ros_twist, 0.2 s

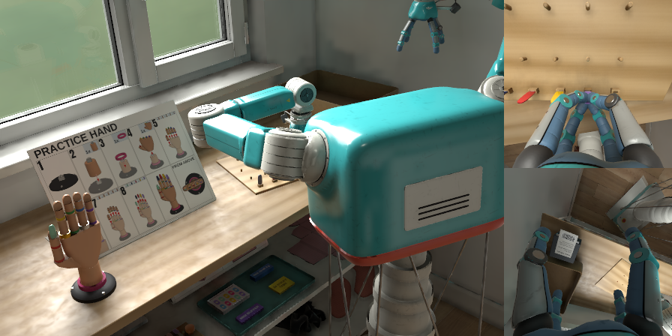R 438 -324 328, 0 0 -100, 0 100 0, 126, tips 0 -73 123, 72 0 123, 0 72 123, -72 0 123. L 418 78 47, 0 0 -100, 81 -59 -1, 3, tips 0 8 123, 8 0 123, 0 -8 124, -8 0 124. Base. Camera -935 692 797, 84 -28 -46, -35 -93 -7

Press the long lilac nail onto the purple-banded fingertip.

right_twist: {linear: {x: 0.000, y: 0.000, z: 0.000}, angular: {x: 0.00, y: 0.00, z: 0.00}}
right_gripper: {position: 0.126}
right_thumb: {thumb_x: 0.000, thumb_y: 0.000, thumb_z: 0.000}
right_index: {index_x: 0.000, index_y: 0.000, index_z: 0.000}
right_middle: {middle_x: 0.000, middle_y: 0.000, middle_z: 0.000}
right_ring: {ring_x: 0.000, ring_y: 0.000, ring_z: 0.000}
left_twist: {linear: {x: 0.000, y: 0.000, z: 0.000}, angular: {x: 0.00, y: 0.00, z: 0.00}}
left_gripper: {position: 0.000}
left_thumb: {thumb_x: 0.000, thumb_y: -0.091, thumb_z: -0.097}
left_index: {index_x: -0.110, index_y: 0.000, index_z: -0.158}
left_middle: {middle_x: 0.000, middle_y: 0.113, middle_z: -0.159}
left_ring: {ring_x: 0.108, ring_y: 0.000, ring_z: -0.159}
cmd_vel: {linear: {x: 0.000, y: 0.000}, angular: {z: 0.00}}
